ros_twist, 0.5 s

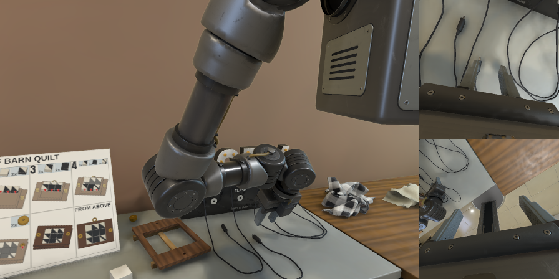R 370 -111 411, 0 0 -100, 0 -100 0, 110. L 412 186 67, 45 22 -87, 45 -89 0, 38. Camera -298 329 432, 98 3 -19, 4 -100 2

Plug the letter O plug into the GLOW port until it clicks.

right_twist: {linear: {x: 0.000, y: 0.000, z: 0.000}, angular: {x: 0.00, y: 0.00, z: 0.00}}
right_gripper: {position: 0.110}
left_twist: {linear: {x: -0.031, y: 0.021, z: -0.021}, angular: {x: 0.00, y: 0.00, z: 0.01}}
left_gripper: {position: 0.038}
